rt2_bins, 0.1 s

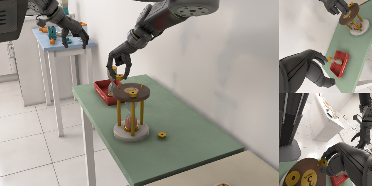R 419 -61 205, 0 0 -100, -46 89 0, 20, tips 12 22 104, 20 54 106, 5 55 105, -8 35 47, -18 35 42. L 437 208 245, 20 24 -95, -77 64 0, 50, tips 13 -7 105, 20 -71 106, 5 -70 105, -8 -34 56, -18 -32 50. Base. Camera -127 -685 533, 65 63 -42, 70 -71 1

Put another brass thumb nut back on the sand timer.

0 128 129 127 128 128 140 240 128 128 128 128 128 128 128 128 128 128 129 128 128 128 128 128 128 128 128 128 128 95 128 128 128 128 128 128 128 128 128 128 128 128 128 128 128 128 128 128
